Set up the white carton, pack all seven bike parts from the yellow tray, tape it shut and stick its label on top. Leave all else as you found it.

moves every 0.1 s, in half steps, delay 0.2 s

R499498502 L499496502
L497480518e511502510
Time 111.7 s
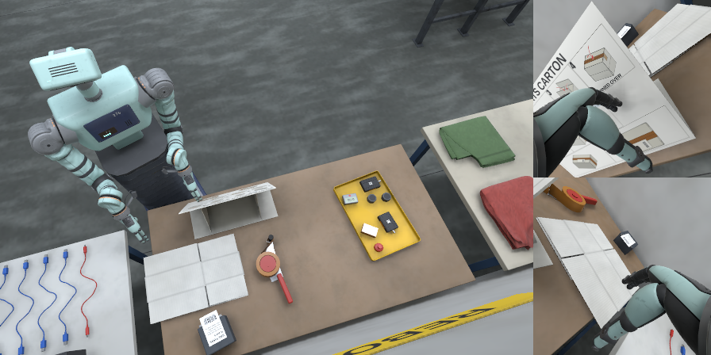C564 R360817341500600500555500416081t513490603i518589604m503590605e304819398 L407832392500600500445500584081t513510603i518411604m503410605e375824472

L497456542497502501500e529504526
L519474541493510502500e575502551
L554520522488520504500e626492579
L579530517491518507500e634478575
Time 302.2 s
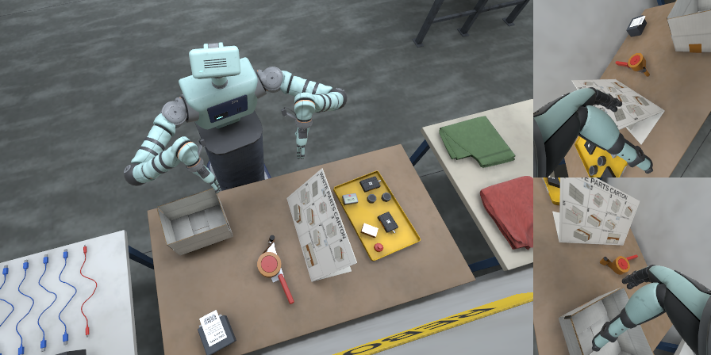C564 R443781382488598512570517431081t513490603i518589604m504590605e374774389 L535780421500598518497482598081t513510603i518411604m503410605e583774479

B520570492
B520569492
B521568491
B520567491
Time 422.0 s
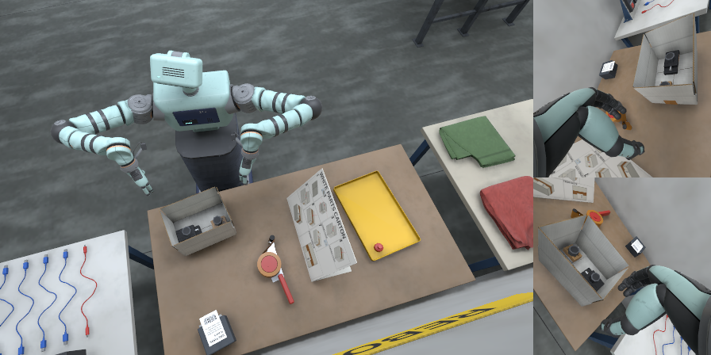C564 R378780379492598515546518413051t513508604i518571605m503571605e304746422 L478780389505598517527482595050t513492605i518430605m503429605e543748445

B495562487
B495565487
B494568486
B494569486
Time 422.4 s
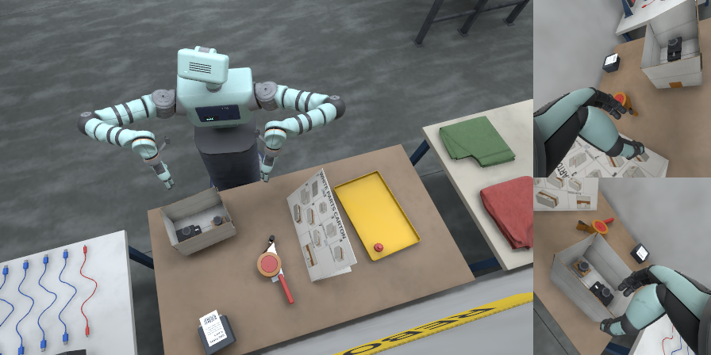C564 R401780386492598516543518411051t513508604i518571605m503571605e328746431 L501780392505598517531482593050t513492605i518430605m503429605e568748445

B494569486
B495568486
B495568486
B495566486
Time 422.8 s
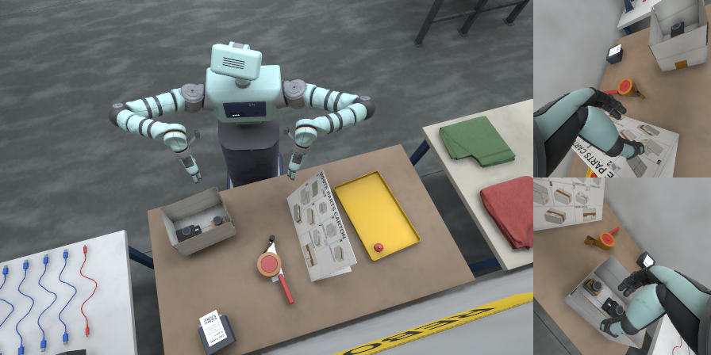C564 R427780392493598516539518409051t513508604i518571605m503571605e356746441 L528780394506598517535482592050t513492605i518430605m503429605e597748444

B495563487
B495559488
B495554488
B496549489
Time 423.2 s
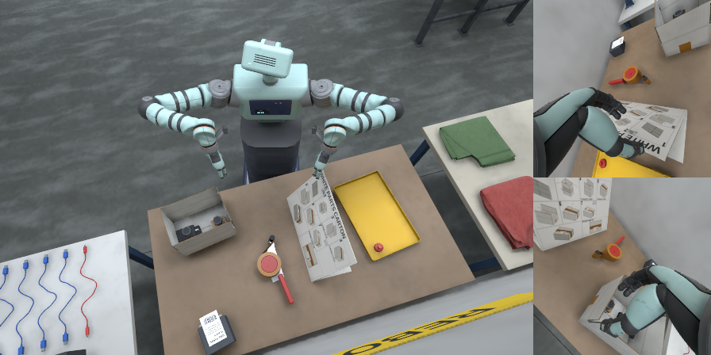C564 R452780397493598516535518408051t513508604i518571605m503571605e383746448 L552780394506598516539482590050t513492605i518430605m503429605e623748442

B496544491
B497538492
B497531494
B498524495
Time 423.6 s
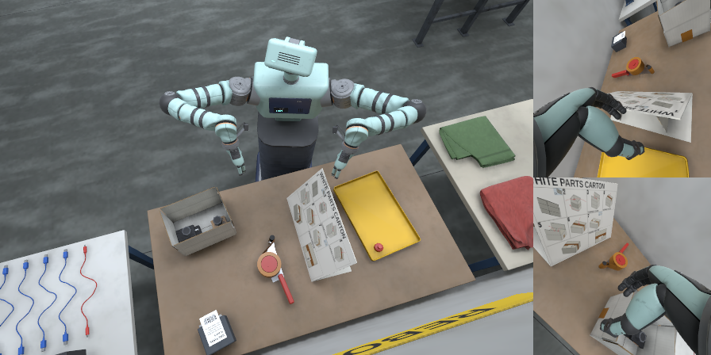C564 R469780400494598517532518407051t513508604i518571605m503571605e401746453 L569780394507598516541482589050t513492605i518430605m503429605e641748439

B499517496
B499509498
hold
hold
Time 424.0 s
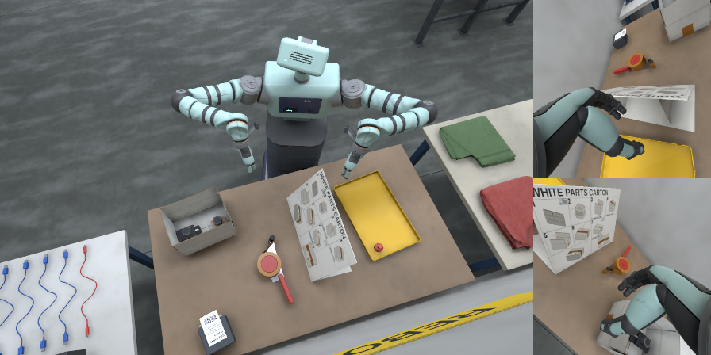C564 R476780401494598517531518407051t513508604i518571605m503571605e408746455 L576780394507598516543482589050t513492605i518430605m503429605e648748438

hold
hold
hold
L528522472498502499500t500502500i500497500m500497500
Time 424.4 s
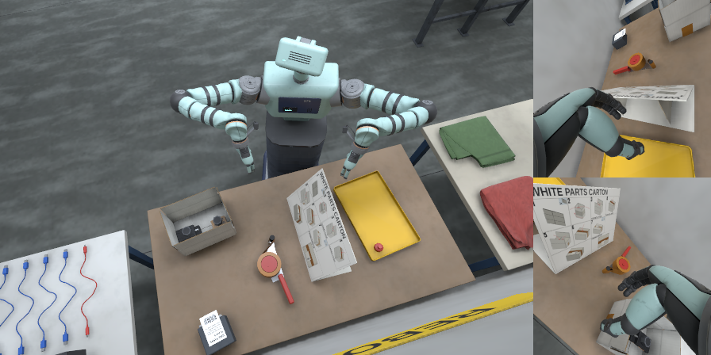C564 R475780401494598517531518407051t513508604i518571605m503571605e408746455 L574780394507598516542482589050t513492605i518430605m503429605e648748438

L547544443496502499500t500504500i500496500m500496500
L553554432494502498500
L553554432494502498500t500502500
L553552432494502498500
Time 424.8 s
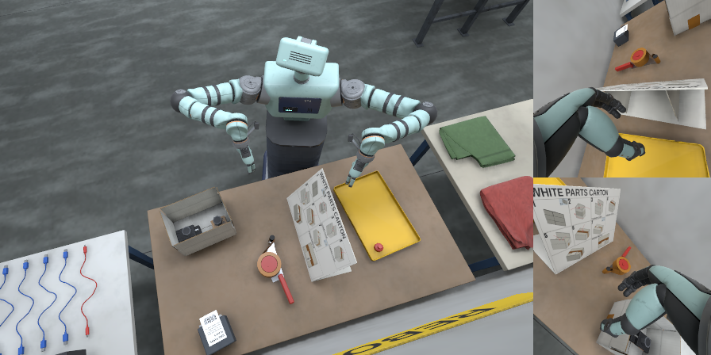C564 R475780401494598517531518407051t513508604i518571605m503571605e408746455 L583789384508599514543484589056t513495605i518426605m503426605e650753439

L551552431492504497500
L553554432492504497500
L553554432495502496500
L553552432495502496500
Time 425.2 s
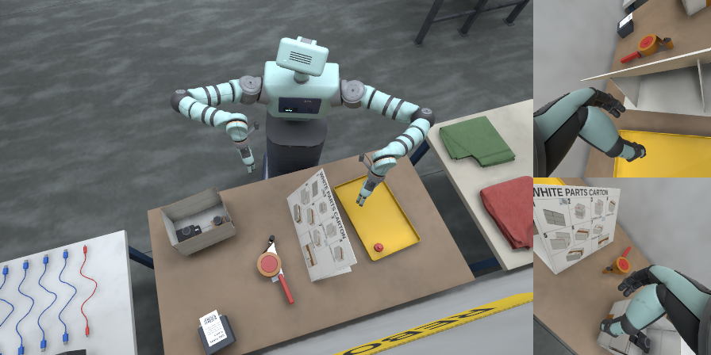C564 R475780401494598517531518407051t513508604i518571605m503571605e408746455 L595801368510599510546486588058t513496605i518426605m503426605e651761438

L551552431492502497500
L551554431492502497500
L553554432492502497500
L553552432492502497500
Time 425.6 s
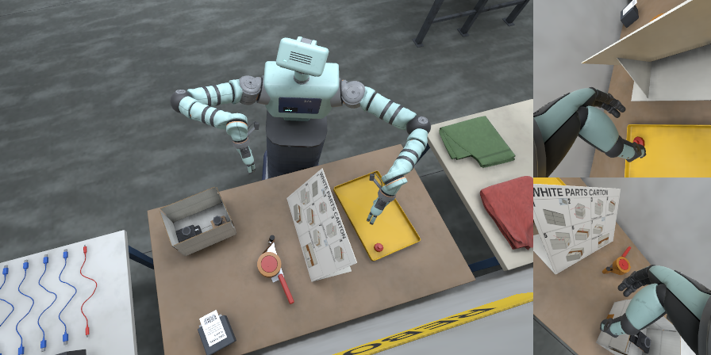C564 R475780401494598517531518407051t513508604i518571605m503571605e408746455 L607813352512599507547488588058t513496605i518426605m503426605e649769433

L550554433492504497500
L546562440
L538572450495502496500
L521580472
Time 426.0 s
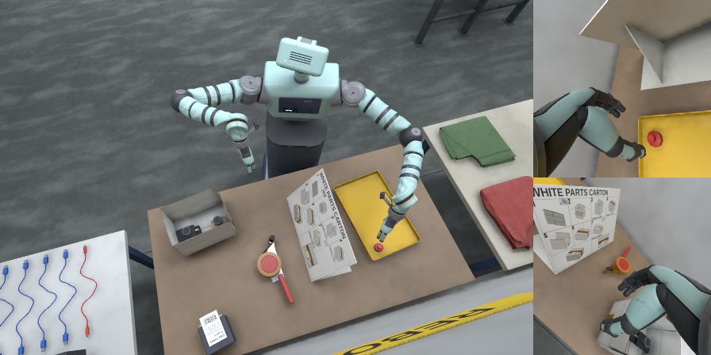C564 R475780401494598517531518407051t513508604i518571605m503571605e408746455 L618826338513599504548490587058t513496605i518426605m503426605e642779427

L507578492
L500546500
hold
hold
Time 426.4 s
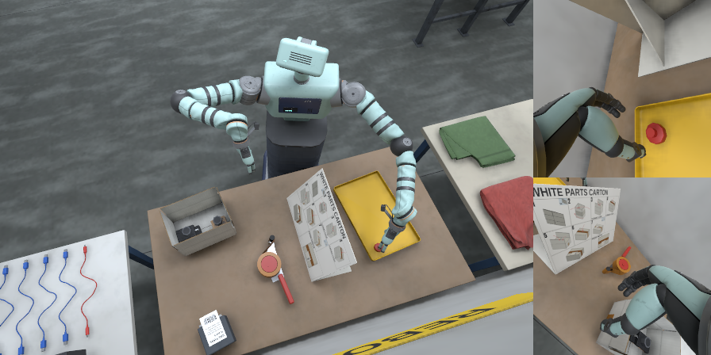C564 R475780401494598517531518407051t513508604i518571605m503571605e408746455 L621842333515599502549491587058t513496605i518426605m503426605e637787424

hold
hold
hold
L500498500
hold
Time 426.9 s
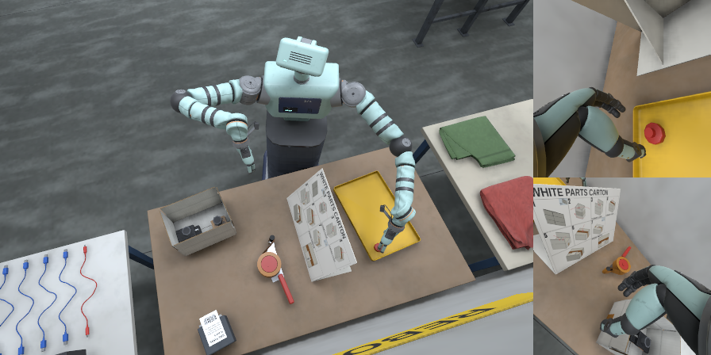C564 R475780401494598517531518407051t513508604i518571605m503571605e408746455 L621842333515599502549491587058t513496605i518426605m503426605e637787424

L499496502
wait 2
L506534502
L511570500
L508574501
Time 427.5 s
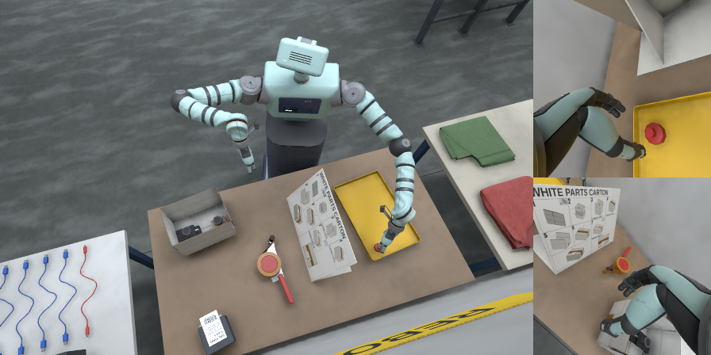C564 R475780401494598517531518407051t513508604i518571605m503571605e408746455 L621843333515599502549491587058t513496605i518426605m503426605e635789423

L504564501
L500550504
L499536504
L499518504
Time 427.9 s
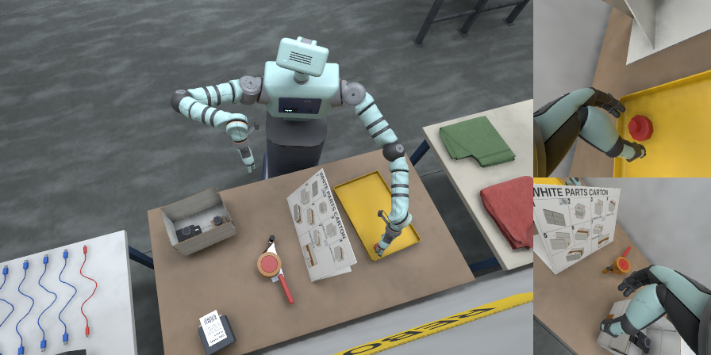C564 R475780401494598517531518407051t513508604i518571605m503571605e408746455 L623860333515599502549491587058t513496605i518426605m503426605e630797422

hold
hold
hold
Lt500496500i500505500m500505500
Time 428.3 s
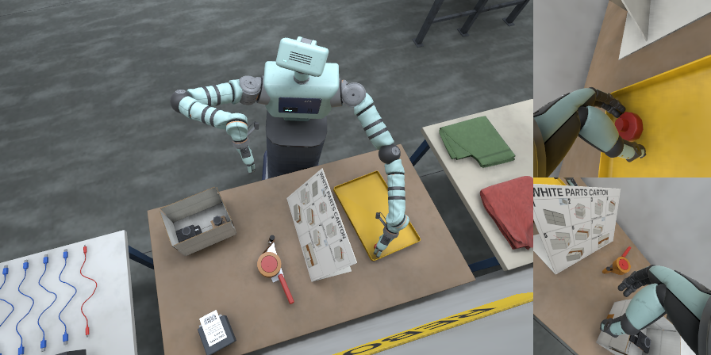C564 R475780401494598517531518407051t513508604i518571605m503571605e408746455 L623863333515599502549491587057t513496605i518426605m503426605e628798422

hold
Lt500496500i500505500m500505500
Lt500496500i500505500m500505500
Lt500496500i500505500m500505500
Lt500496500i500505500m500505500
Lt500496500i500505500m500505500
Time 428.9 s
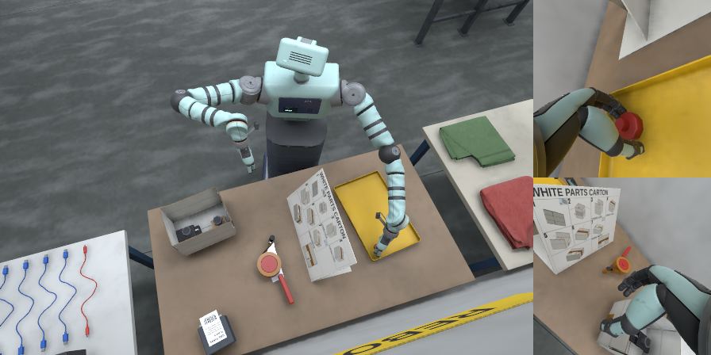C564 R475780401494598517531518407051t513508604i518571605m503571605e408746455 L623863333515599502549491587046t513491605i518432605m503432605e628798422

Lt500496500i500505500m500505500
Lt500500499i500502500m500505500
Lt500501500i500499500m500506500
Lt500491499i500505499m500502499
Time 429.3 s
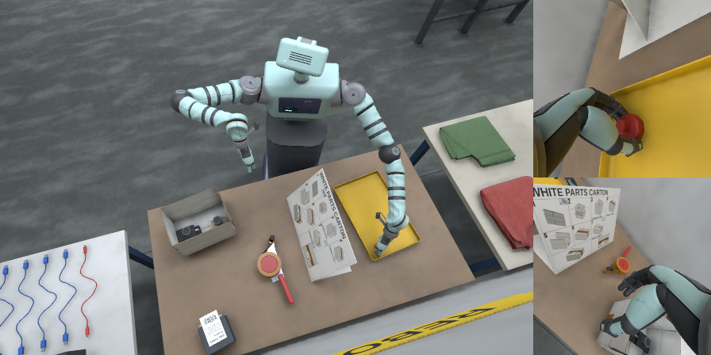C564 R475780401494598517531518407051t513508604i518571605m503571605e408746455 L623863333515599502549491587038t513488605i518437605m503438606e628798422

Lt501480497i500511498m500504498
Lt501483497i500509498m500502498
Lt501484497i500510498m500505498
Lt501483497i499511498
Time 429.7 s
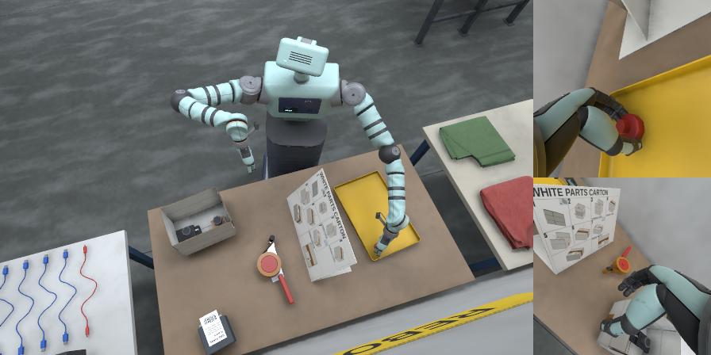C564 R475780401494598517531518407051t513508604i518571605m503571605e408746455 L623863333515599502549491587035t513486604i518438605m503439605e628798422

hold
Li499512497m500506498
Lt501482496
Li500513497
Lt502481496
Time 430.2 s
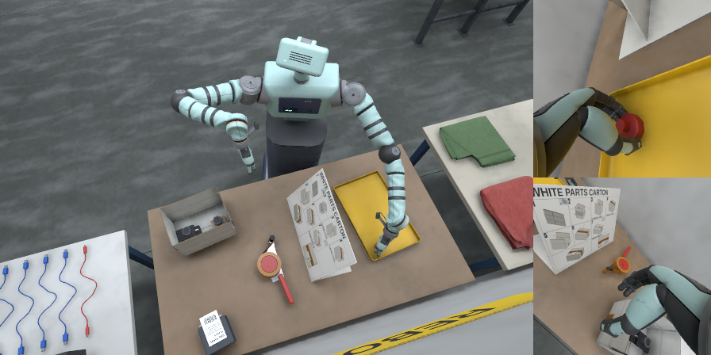C564 R475780401494598517531518407051t513508604i518571605m503571605e408746455 L623863333515599502549491587035t513486604i517438605m503439605e628798422

Lt502480496
Li499513497
L499482502i499514497m501506499
R504496501 L499454502t502479495m501507498
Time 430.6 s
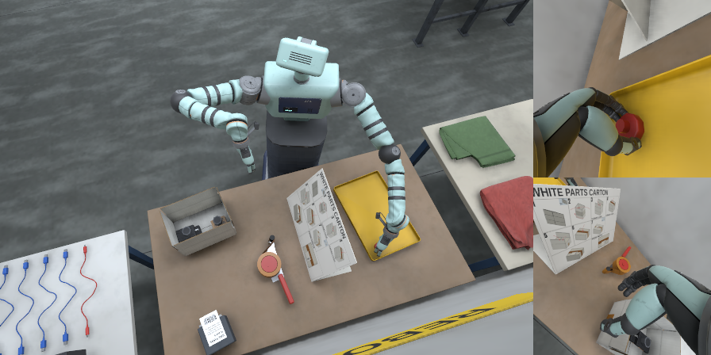C564 R475780401494598517531518407051t513508604i518571605m503571605e408746455 L623863333515599502549491587035t513486604i518438605m503439605e628798422

L498430506e530462505
L497416509t502478495i500515496
R501498503 L486414520t502477494i500516496
L470418540501498503500
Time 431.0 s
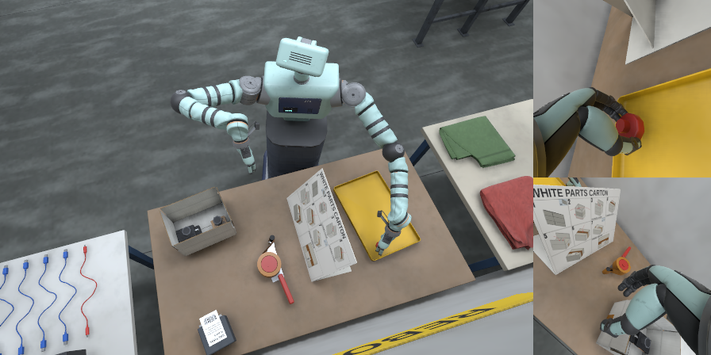C564 R476780400494598517531518407051t513508604i518571605m503571605e409746455 L623853333515599502549491587035t513486604i518438605m503439605e635791423

L460424556503498503500i499516496
L456430561506498502500m500508498
L454432562506498502500
L453430564505498504500
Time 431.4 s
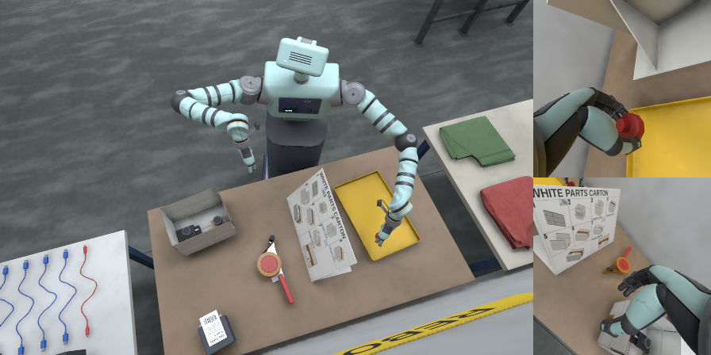C564 R476780400494598517531518407051t513508604i518571605m503571605e409746454 L616836342514599503548491587034t513486604i518438605m504439605e645781430

L453430564505498504500
L451432563505498504500
L453432564506498502500
L453430564506498502500
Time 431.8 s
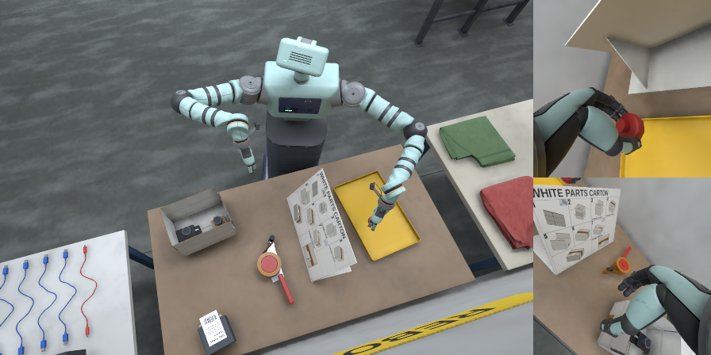C564 R476780400494598517531518407051t513508604i518571605m503571605e409746454 L605821356513599506546489588034t513486604i518438605m503439605e651771436

L454430562505498504500
L452430561505498504500
L451430563506498502500
L453430564506498502500
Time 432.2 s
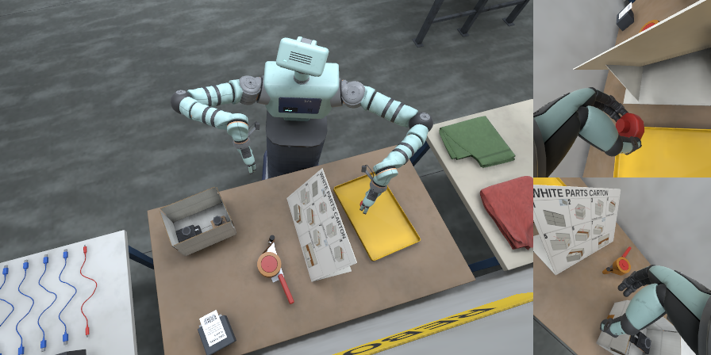C564 R476780400494598517531518407051t513508604i518571605m503571605e409746454 L595807369511599509545487588034t513486604i518438605m503439605e652763439

L452430561506498502500
L452430561506498502500
L453430564505498504500
L453430564505498504500
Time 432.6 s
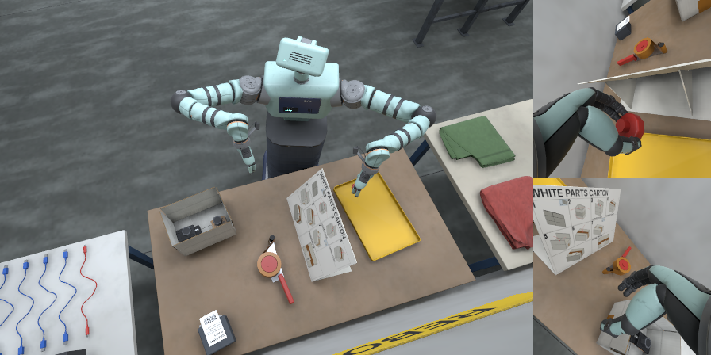C564 R476780400494598517531518407051t513508604i518571605m503571605e409746454 L584792383510599512543485589034t513486604i518438605m503439605e651755439

L463444548506498502500
L481472523
hold
hold
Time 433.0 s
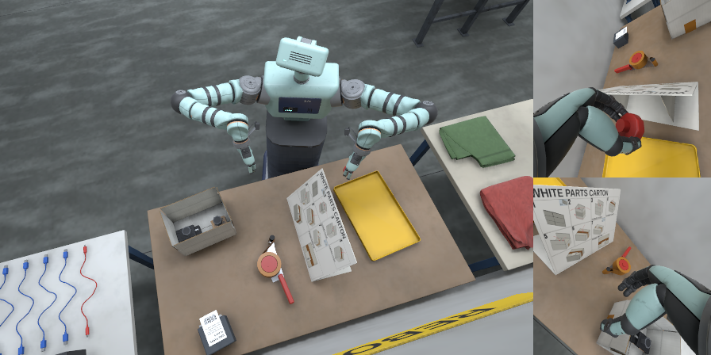C564 R476780401494598517531518407051t513508604i518571605m503571605e409746454 L576780394508598515542483589034t513486604i518438605m503439605e649749438

hold
hold
hold
B500496501
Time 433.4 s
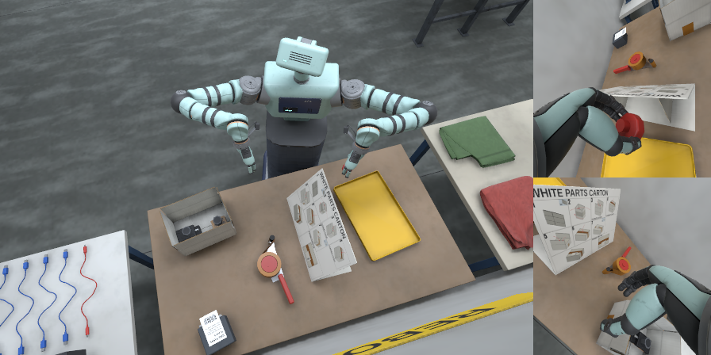C564 R476780400494598517531518407051t513508604i518571605m503571605e409746454 L576780394508598516542482589034t513486604i518438605m503439605e649749438

B501489502
B502481504
B503473506
B503466507
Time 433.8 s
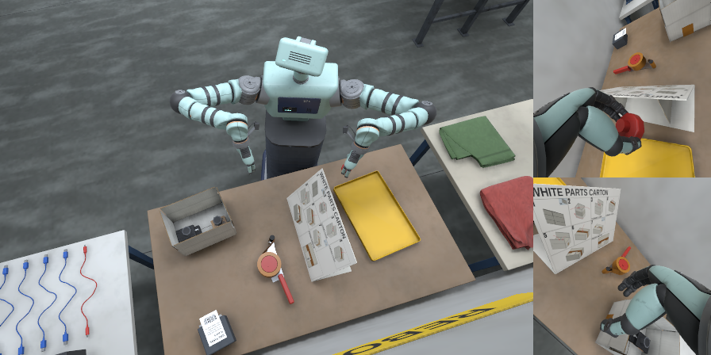C564 R473780400494598517532518407051t513508604i518571605m503571605e405746453 L573781394507598516542483589034t513486604i518438605m503439605e644749439

B503460509
B504454510
B505448511
B506443512
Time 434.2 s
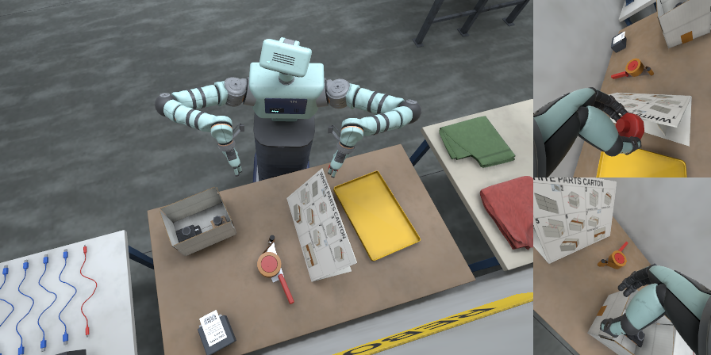C564 R457780398494598516534518408051t513508604i518571605m503571605e388746449 L557780395507598516539482590034t513486604i518438605m503439605e628749441

B506439513
B506436514
L497496503 B507434515
B507432515
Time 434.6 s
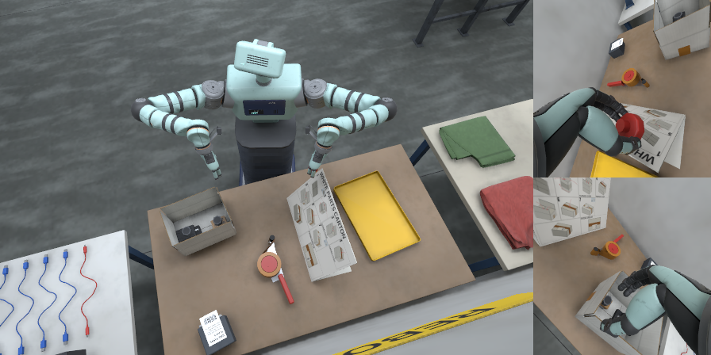C564 R434780394493598516538518409051t513508604i518571605m503571605e364746442 L534780395506598517536482592034t513486604i518438605m503439605e604749444

B507431515
B507431515
B507432515
B506434514
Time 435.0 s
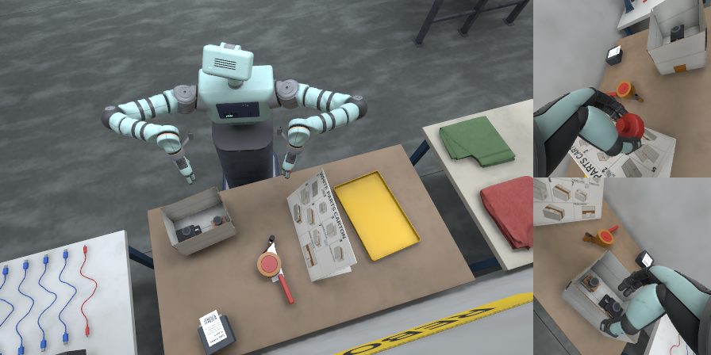C564 R409780388492598516542518411051t513508604i518571605m503571605e336746433 L509780394506598517531482593034t513486604i518438605m503439605e576749446

B506437513
Lt503477495 B506441513
B506446512
B505450511
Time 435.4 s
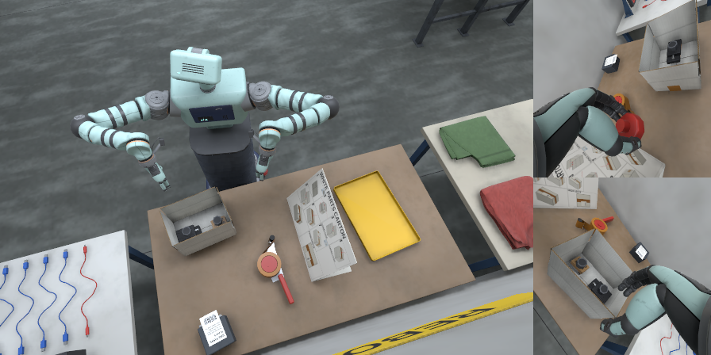C564 R385780381492598515546518413051t513508604i518571605m503571605e310746423 L484780391505598517527482595034t513486604i518438605m503439605e550749447

B504456509
B503462508
B503469507
B502476505
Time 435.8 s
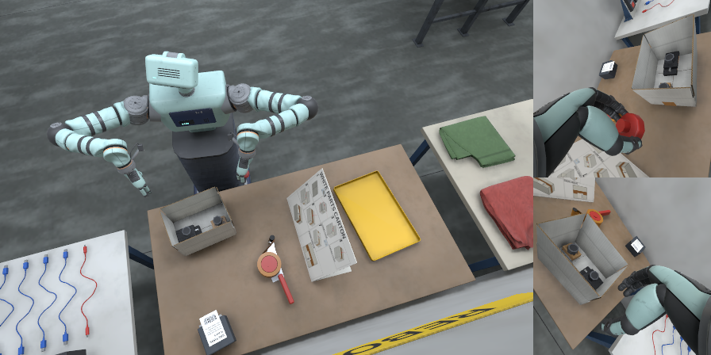C564 R368780376491598515549518414051t513508604i518571605m503571605e293746416 L467780389505598517524482595034t514486604i518438605m503440605e531749447

B501484503
B501492502
hold
hold
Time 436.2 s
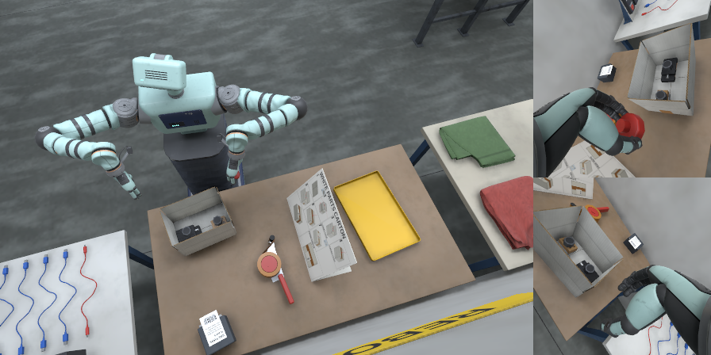C564 R362780374491598515550518415051t513508604i518571605m503571605e286746413 L461780388504598517523482596034t514486604i518438605m503440605e524749447

hold
hold
hold
L464504476503486497500
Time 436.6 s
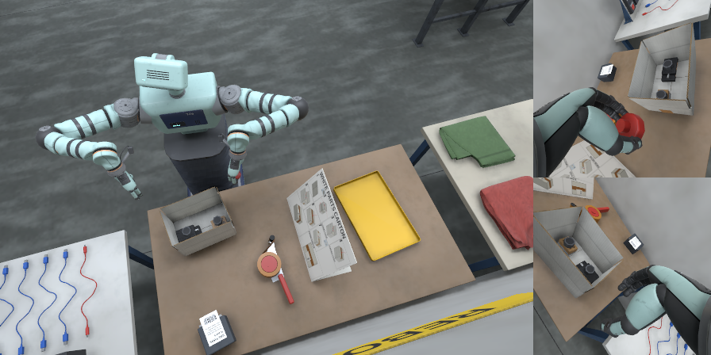C564 R363780374491598515549518415051t513508604i518571605m503571605e286746413 L462780388504598517523482596034t514486604i518438605m503440605e524749446

L435512450505472493500
L426516441505468493500
L426516441505468493500
L425516442505468493500
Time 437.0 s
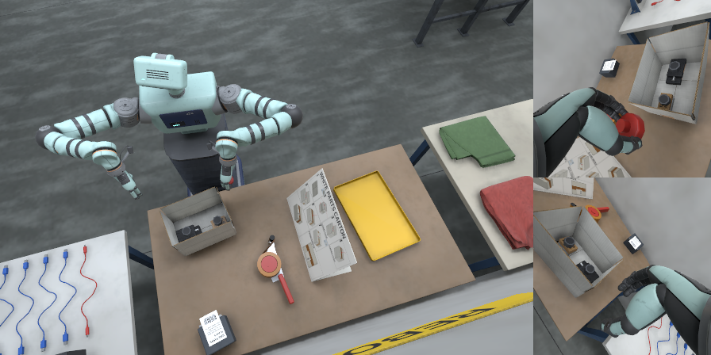C564 R363780374491598515549518415051t513508604i518571605m503571605e286746413 L451783379504598522507478597034t514486604i518438605m503440605e514747431

L425514444505468493500
L427514445503466492500
L428516446503466492500
L431520445505468493500t501477494
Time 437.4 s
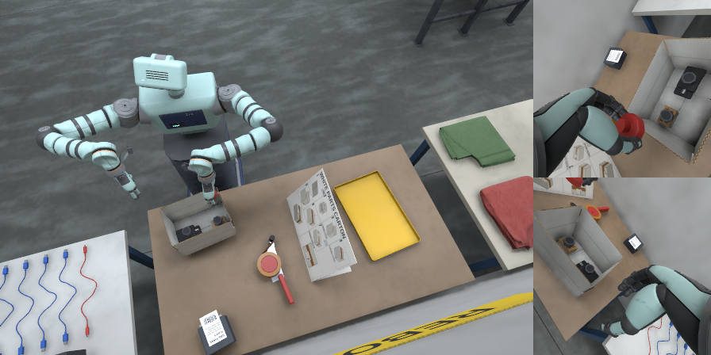C564 R362780374491598515549518415051t513508604i518571605m503571605e286746413 L434787366504596528481474595034t514486604i518438605m503440605e493742414

L438526449504470495500
L459552468499482497500
L483578489498494499500
L498594499e498564482
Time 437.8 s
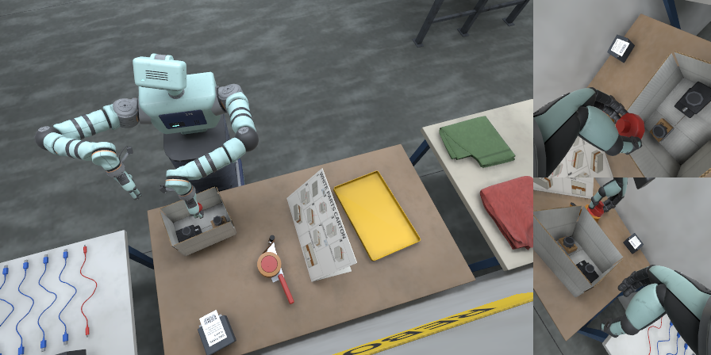C564 R362780374491598515550518415051t513508604i518571605m503571605e286746413 L421795355502595531461472588034t513486604i518438605m503440605e474744406

L503600503e504572484
L503602503
L501600503
L499600502
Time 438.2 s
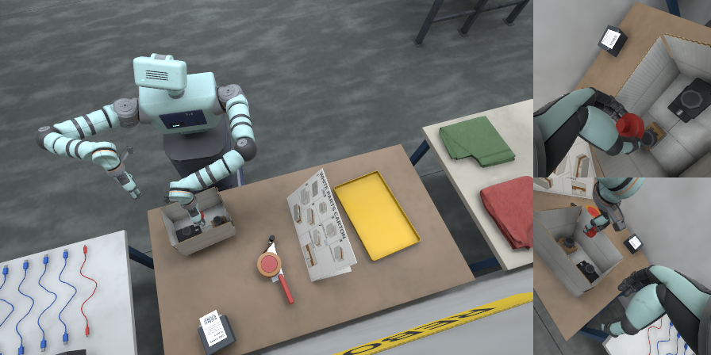C564 R363780374491598515550518415051t513508604i518571605m503571605e286746413 L421814355502595531461472587034t513486604i518438605m503440605e474755403

L501600503
L503598503
L503598503
L501592503
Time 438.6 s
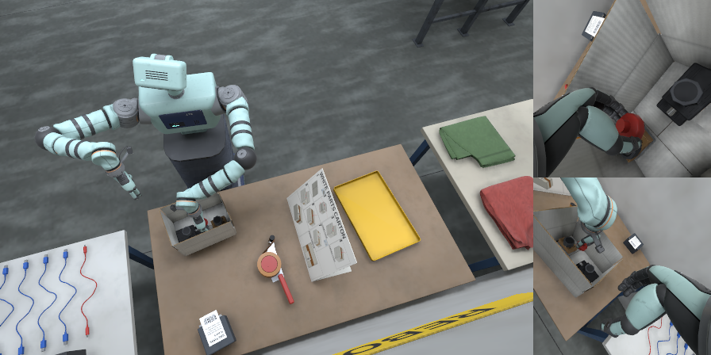C564 R362780374491598515550518415051t513508604i518571605m503571605e286746413 L421841355502595532461472588034t513486604i518438605m503440605e472773401

L501582503
L501562503
L501542503
L503522503
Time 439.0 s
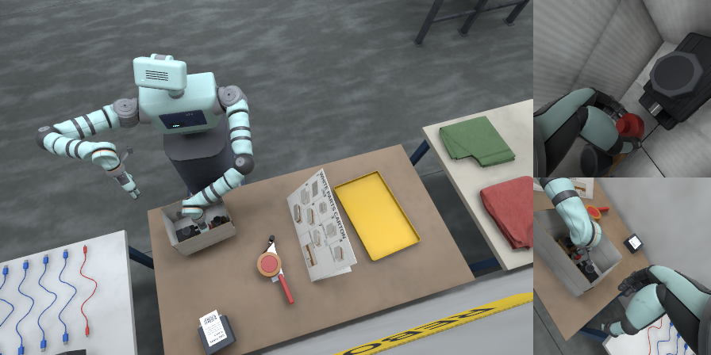C564 R362780374491598515550518415051t513508604i518571605m503571605e286746413 L421859355502595532461472587034t513486604i518438605m503440605e469785402

hold
hold
hold
hold
hold
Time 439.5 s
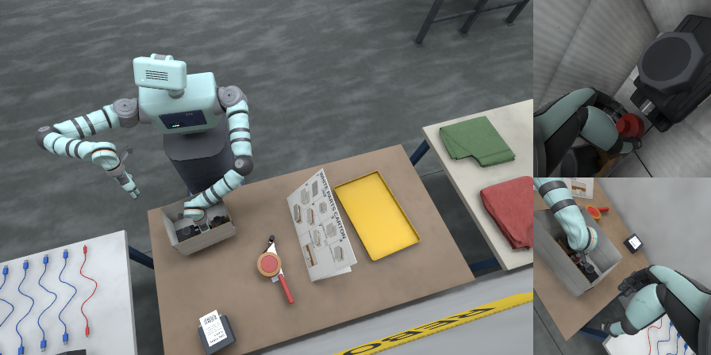C564 R362780374491598515550518415051t513508604i518571605m503571605e286746413 L421862355502595531461472588034t513486604i518438605m503440605e468787403

L504496501
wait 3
Lt500488498i499509498m501504499
Lt500499500i500501500m500501500
L501498503t500501500i500499500m500499500
Lt500501500i500498500m500498500
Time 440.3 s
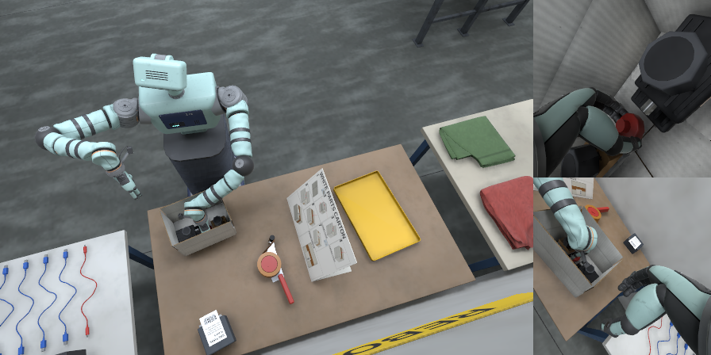C564 R362780374491598515550518415051t513508604i518571605m503571605e286746413 L421862355502595531461472588035t513486604i518438605m504439605e469787403

Lt500501500i500498500m500497500
Lt500502500i500497500m500497500
Lt500505500i500494500m500493500
Lt500504500
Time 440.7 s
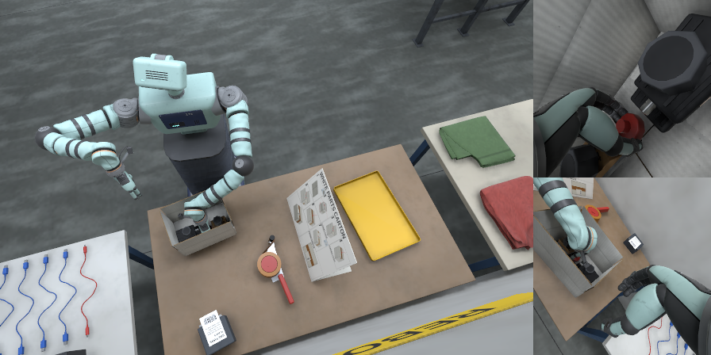C564 R362780374491598515550518415051t513508604i518571605m503571605e286746413 L421863355502595531461472588041t513489605i518435605m503436606e469787403

Lt500502500
Li500497500
Li500497500
Lt500499500
R502496501 L501492503i499496500
R501496498 L501482503
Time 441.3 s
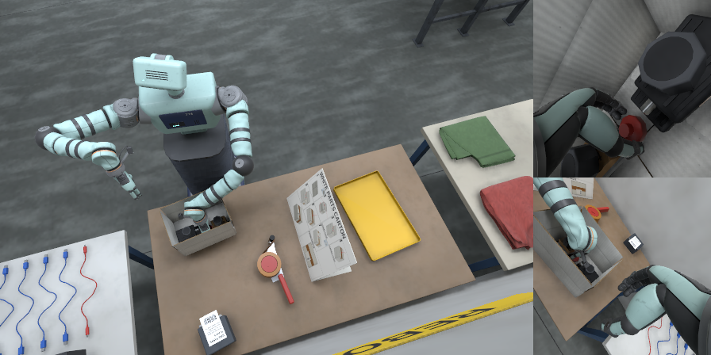C564 R362780374491598515550518415051t513508604i518571605m503571605e286746413 L421862355502595531461472588049t513492605i518431605m503430606e469787403

L501474503i500499500
L501468503i500502500
R501496503 L503454503
L501436503
